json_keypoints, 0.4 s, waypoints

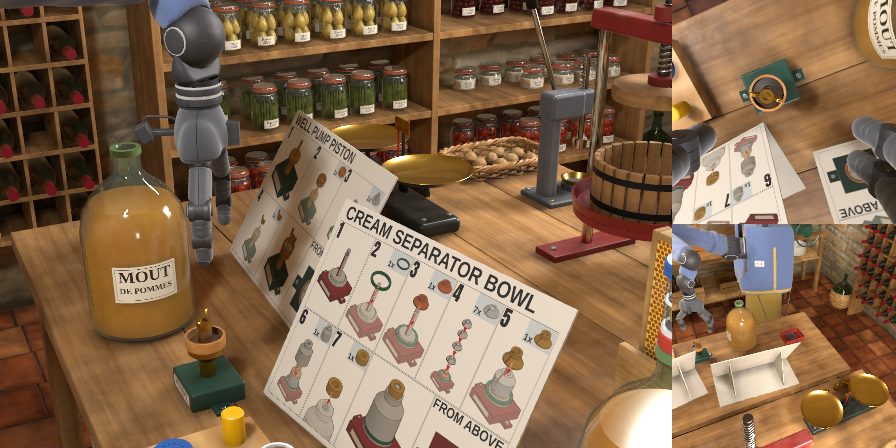R 731 -427 241, 0 0 -100, 15 99 0, 110, tips 0 -67 176, 15 65 178, -15 66 178. Base. Camera 699 -1612 729, 16 91 -38, 98 -18 -2
{"arm": {"points": [731.1, -426.6, 361.0, 720.9, -490.7, 241.0, 740.7, -362.3, 241.0], "thumb": [0.0, -67.1, 176.3], "index": [15.2, 64.9, 178.3], "middle": [-15.2, 65.6, 178.0]}, "base": [0.0, 0.0, 0.000]}

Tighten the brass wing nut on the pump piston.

{"done": true}
